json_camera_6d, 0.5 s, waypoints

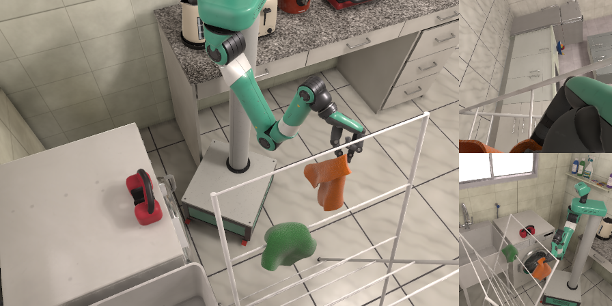R 400 17 1223, 4 98 19, 99 -2 -10, 0, tips 30 39 153, 26 60 154, 9 56 79. Camera 2288, 0 -56 -83
{"arm": {"position": [0.400, 0.017, 1.223], "rotation": [0.099, -0.196, 0.976, 0.994, -0.018, -0.104], "gripper": 0.000, "thumb": [0.030, 0.039, 0.153], "index": [0.026, 0.060, 0.154], "middle": [0.009, 0.056, 0.079]}}

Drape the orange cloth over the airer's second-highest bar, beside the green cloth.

{"arm": {"position": [0.400, 0.017, 1.223], "rotation": [0.098, -0.196, 0.976, 0.994, -0.017, -0.103], "gripper": 0.000, "thumb": [0.025, 0.072, 0.140], "index": [0.032, 0.030, 0.138], "middle": [0.009, 0.056, 0.079]}}
